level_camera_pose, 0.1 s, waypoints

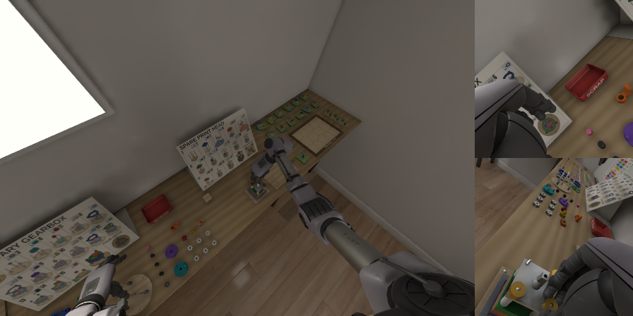R 114 806 378, 0 100 0, -86 0 -52, 11, tips 15 34 124, 22 60 125, 5 60 125, -11 40 66, -27 38 59. L -380 690 -34, 0 100 0, 47 0 -88, 96, tips 15 12 123, 26 -105 124, 5 -106 125, -16 -106 122, -40 -102 103. Base. Head -28 58. Camera 910, 0 85 53, 100 0 0
R529702345500600500414500448011t500500500i500500500m500500500r500500500l500500500 L405673242500600500547500412096t500500500i500500500m500500500r500500500l500500500 B500500500 E500500

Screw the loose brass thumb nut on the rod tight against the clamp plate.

R529702345500600500409500459000t501508498i500496499m500496498r500500498l500500497 E502500
